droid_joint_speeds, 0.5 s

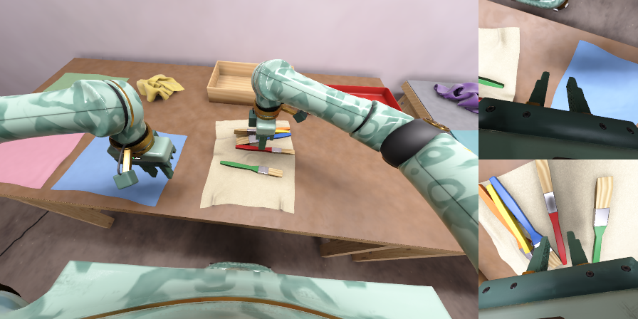R joints 79 16 -75 87 110 -122 21, 516 -47 51, 0 -1 -100, -100 3 0, 30. L joints 89 57 -84 137 118 -112 114, 363 214 95, 1 1 -100, 2 100 1, 31. Torso joints 260. Base. Camera 169 4 481, 54 3 -84, 6 -100 0

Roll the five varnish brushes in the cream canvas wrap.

[-0.08, 0.01, 0.00, -0.03, -0.10, 0.06, -0.06, 0.73, 0.00, 0.00, 0.00, 0.00, 0.00, 0.00, 0.00, 0.72, 0.000, 0.000, 0.000, 0.000]
